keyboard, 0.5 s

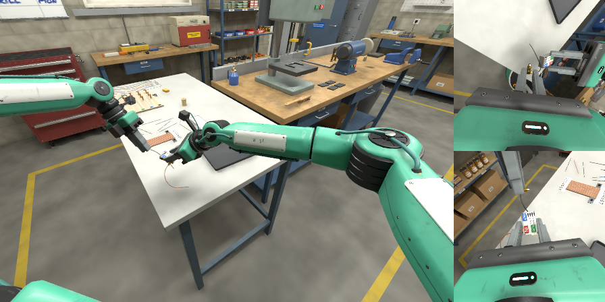R -191 420 491, -79 58 20, 23 -1 97, 30. L -277 395 502, 46 88 -10, 82 -47 -32, 13. Camera 562, 0 63 78, 100 0 0

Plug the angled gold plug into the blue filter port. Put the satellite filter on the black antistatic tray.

R> a3 r15 w2 i1 e1 j7 x30 L> d45 r31 s50 k8 q4 l17 x13
